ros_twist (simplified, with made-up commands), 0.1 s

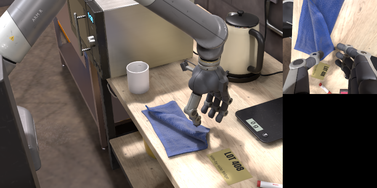R 85 -603 969, -1 3 -100, 35 -94 -3, 39, tips 0 -32 176, 30 30 178, 0 30 178, -30 30 178. Camera -773 -164 1729, 79 -22 -58, -31 -95 -5

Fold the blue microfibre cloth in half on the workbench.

twist: {linear: {x: 0.009, y: -0.015, z: -0.080}, angular: {x: 0.16, y: 0.02, z: -0.01}}
gripper: {position: 0.039}
thumb: {thumb_x: 0.000, thumb_y: 0.000, thumb_z: 0.000}
index: {index_x: 0.000, index_y: 0.000, index_z: 0.000}
middle: {middle_x: 0.000, middle_y: 0.000, middle_z: 0.000}
ring: {ring_x: 0.000, ring_y: 0.000, ring_z: 0.000}
